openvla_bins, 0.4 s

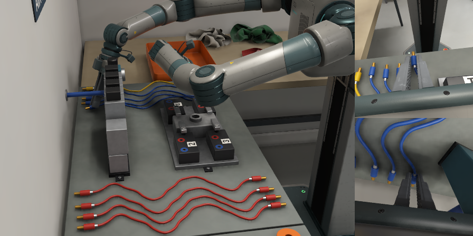R -299 -52 1584, -32 93 17, 43 30 -85, 13. L 145 -112 1632, 78 46 43, 19 48 -86, 13. Base. Camera 1583, 0 -88 -48

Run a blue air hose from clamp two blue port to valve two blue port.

175 80 119 130 135 133 0 133 129 61 136 107 181 0 128 128 128
